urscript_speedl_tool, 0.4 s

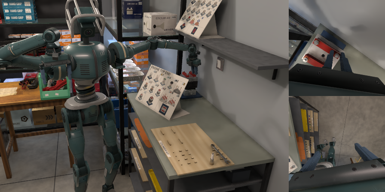R -411 424 1176, 0 100 0, -82 0 -57, 110. L 409 640 1971, 22 96 15, 60 -1 -80, 21. Base. Camera 842, 0 40 92, 100 -1 0

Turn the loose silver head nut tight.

speedl(in_tool([0.000, 0.000, 0.000, 0.00, 0.00, 0.00]), a=5) # right
rq_move(0) # right
speedl(in_tool([-0.002, 0.002, 0.002, 0.48, 0.00, -1.68]), a=5) # left
rq_move(233) # left
set_base([0.000, 0.000, 0.000])
